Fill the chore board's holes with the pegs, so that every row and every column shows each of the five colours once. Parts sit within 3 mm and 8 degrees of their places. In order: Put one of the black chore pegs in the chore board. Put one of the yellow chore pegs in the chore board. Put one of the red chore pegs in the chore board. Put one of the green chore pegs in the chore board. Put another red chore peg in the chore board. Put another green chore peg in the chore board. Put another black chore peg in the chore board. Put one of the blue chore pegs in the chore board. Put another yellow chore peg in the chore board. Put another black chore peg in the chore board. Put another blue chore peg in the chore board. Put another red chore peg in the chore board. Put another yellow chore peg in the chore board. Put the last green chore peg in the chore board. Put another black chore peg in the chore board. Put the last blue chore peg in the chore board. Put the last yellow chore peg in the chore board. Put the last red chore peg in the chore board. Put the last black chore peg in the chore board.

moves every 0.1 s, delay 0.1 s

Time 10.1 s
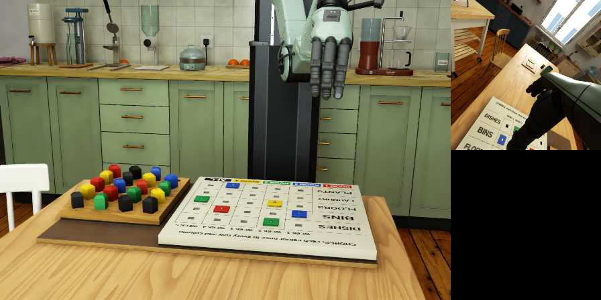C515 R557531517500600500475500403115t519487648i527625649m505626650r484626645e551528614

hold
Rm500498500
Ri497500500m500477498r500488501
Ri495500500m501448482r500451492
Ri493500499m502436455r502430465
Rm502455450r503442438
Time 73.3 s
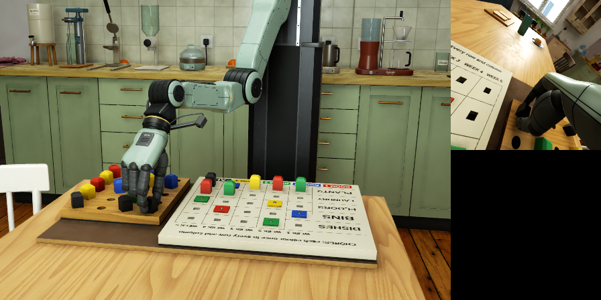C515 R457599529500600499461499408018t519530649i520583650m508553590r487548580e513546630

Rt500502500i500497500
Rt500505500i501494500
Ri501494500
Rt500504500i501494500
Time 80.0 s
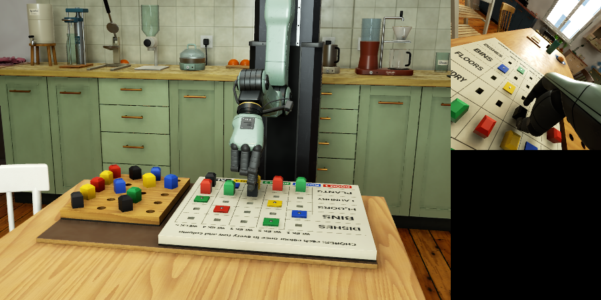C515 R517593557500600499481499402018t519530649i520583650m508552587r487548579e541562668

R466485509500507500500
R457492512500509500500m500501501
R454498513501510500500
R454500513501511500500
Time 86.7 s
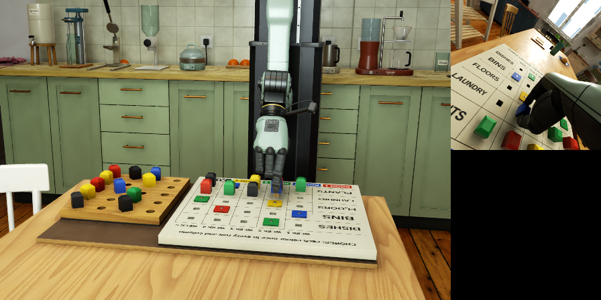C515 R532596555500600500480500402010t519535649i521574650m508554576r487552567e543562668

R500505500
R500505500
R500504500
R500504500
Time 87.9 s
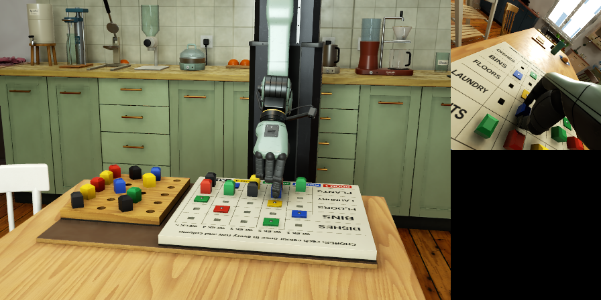C515 R532599555500600500480500402012t519534649i521576650m508554576r487552567e543562668

Ri500501500
Rt500495500i499505500m500500501r500500501
Ri499507499m500501504r500498505
Rt500497500i499505500m500498508r500497508
Rt501500500m500498509r500497508
R500497500m500499507r500499506
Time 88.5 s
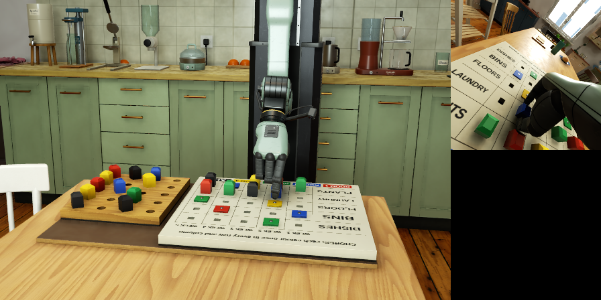C515 R532599555500600500480500402020t519529649i520582650m508554580r487549572e543562668

R500493500m500501504r500500504
R500486500t500501500m500500503
R500479500r500500502
R489478502500503500500m500500502
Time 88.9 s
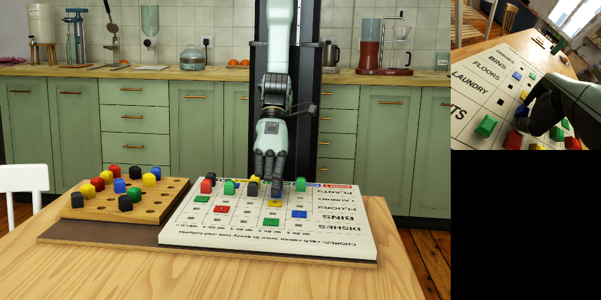C515 R532596555500600500480500402019t520530649i520583650m508553587r487548579e543562668

R470481507500508500500
R456488511500512500500
R451496512500514501500
R449500513500514501500
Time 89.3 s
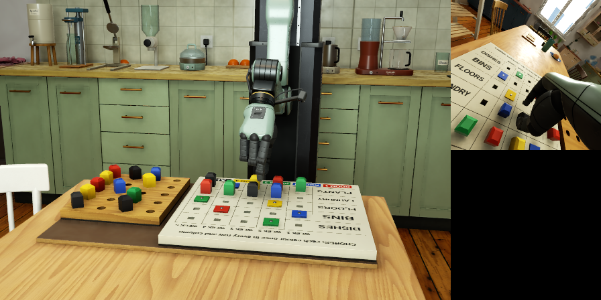C515 R521588557500600499470500405019t520530649i520583650m508553589r487548580e542561667

R449501513500514501500
R449501512500515501500
R449500512500515501500
R448500512500514501500
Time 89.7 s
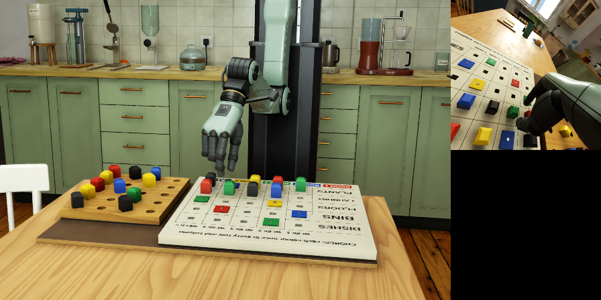C515 R498588563500600499450499414019t519530649i520583650m508553589r487548580e540561667

R449500512500514501500
R449500512500514501500
R449500512500514501500
R449501512500515501500
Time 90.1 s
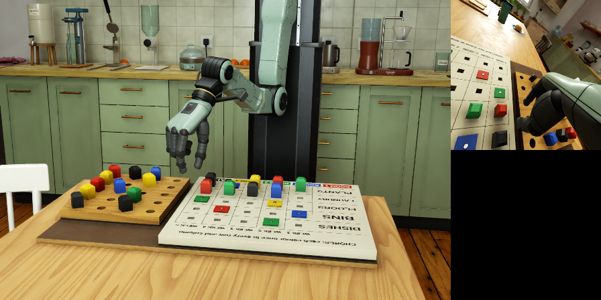C515 R475588569500600499432499426019t519530649i520583650m508553589r487548580e536561663

R451502512501514501500
R459504510500511501500
R472506506500508501500
R485506504500505501500
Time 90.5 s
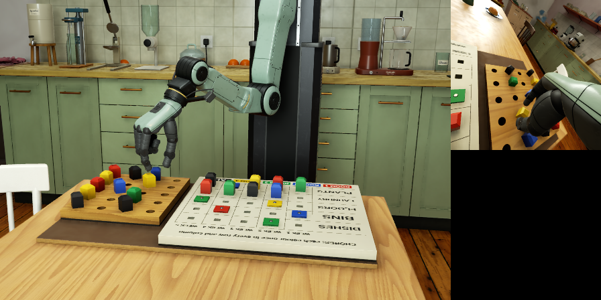C515 R454589574500600499419499441019t519530649i520583650m508553589r487548580e529559659

R495503501
hold
hold
R500500500
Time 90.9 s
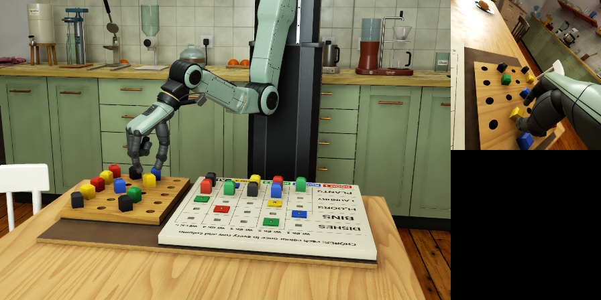C515 R451590575499600499417499445019t519530649i520583650m508553589r487548580e528559658

hold
hold
R500508500
R500516499
R500520499
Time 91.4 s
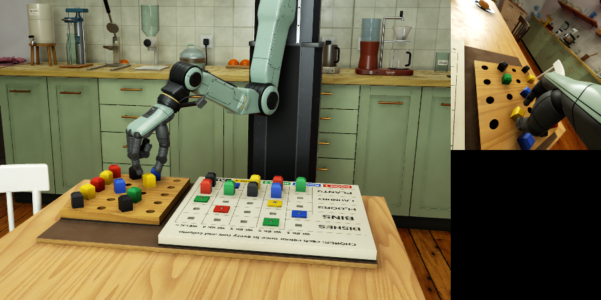C515 R451593575499600499417499445019t519530649i520583650m508553589r487548580e528559658

R500518500
R501511501
hold
hold
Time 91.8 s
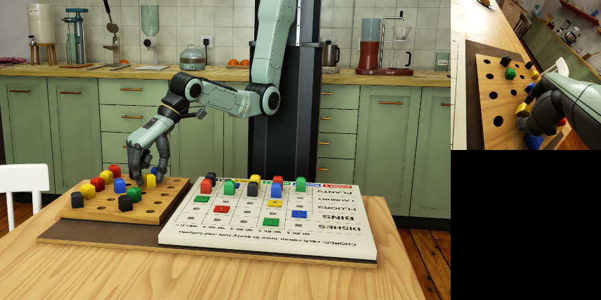C515 R451599575499600499417499445019t519530649i520583650m508553589r487548580e529560660

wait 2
Rt500503500i501495500
Rt500505500i501493500
Ri501493500
Rt500504500i501494500
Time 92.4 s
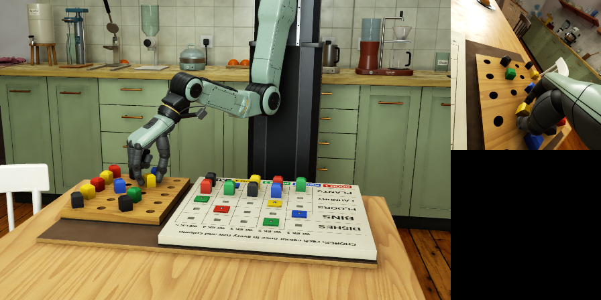C515 R451599575499600499417498445014t520533649i521579650m508553589r487548580e529560660

Rt500504500i500499500
R500500500t500502499i500495498
Rt500507498i501489497m500500498r500500497
Rt501513496i502484495m500499496r500500496
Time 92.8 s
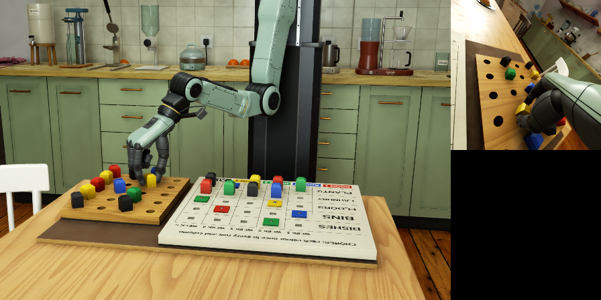C515 R451599575499600499417498445010t520535649i521577651m508553589r487548580e529560660

R500497500t501515496i502484495
R500493500m500500496r500500496
R500485500m500500496
R500476500t502515496m500500496r500500497
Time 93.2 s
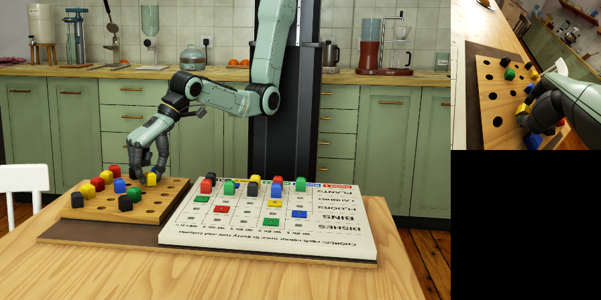C515 R451597575499600499417498445009t519535648i521574650m508552585r487548575e529559659

R509470498501498500500m500500496r500501497
R524470494501494500500
R538477491500491500500m500500496r500501497
R547489489500489500500
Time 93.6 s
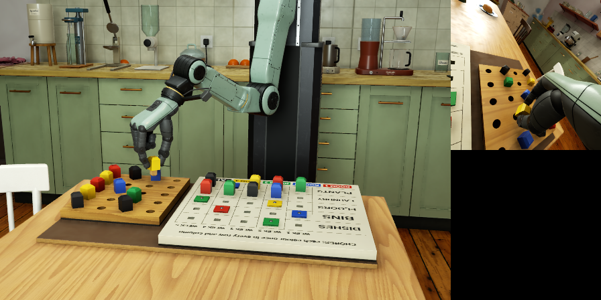C515 R455586574499600499419498441009t519535648i521574650m509553580r487549571e529559658

R551498489500488499500m500501497r500501497
R553500488500487499500
R553501488500487499500
R552501488500487499500m500501499r500501499
